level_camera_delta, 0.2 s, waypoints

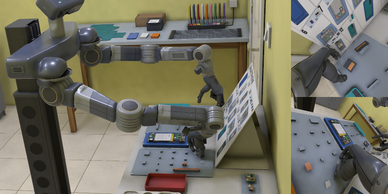R 129 899 1469, -1 100 2, -39 -2 92, 12, tips 17 27 107, 18 66 108, 6 43 74, -10 41 66, -21 39 59. L 217 837 1787, -37 92 13, -84 -39 39, 65, tips 15 -7 124, 23 -87 125, 6 -87 125, -10 -40 66, -22 -39 59. Base. Camera 895, -3 40 92, 100 8 0

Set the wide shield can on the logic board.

R500500500500500500496t500504500i500495500m500500500r500500500l500500499 L500500500500500500499t500500500i500500500m500500500r500500500l500500500
